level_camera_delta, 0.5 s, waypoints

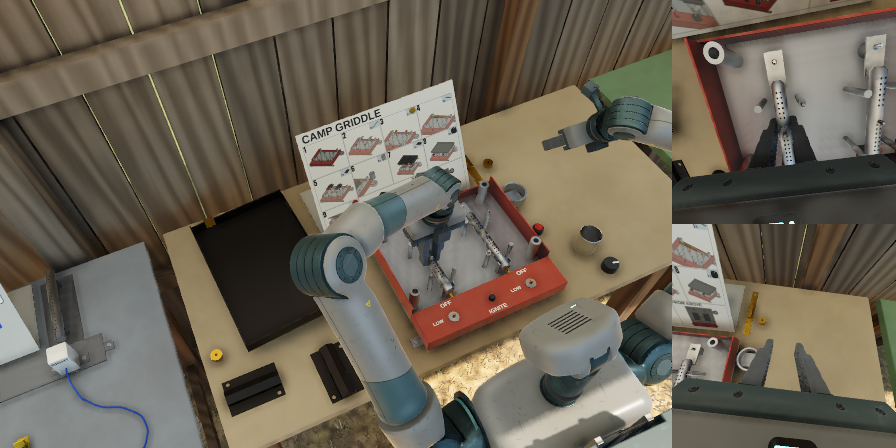R 478 1047 961, -22 82 53, 93 0 37, 38. L 163 1174 724, 1 100 -1, 92 0 40, 21. Base. Camera 1239, -4 82 58, 100 5 0

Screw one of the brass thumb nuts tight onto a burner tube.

R500500500 L500502500501500500515
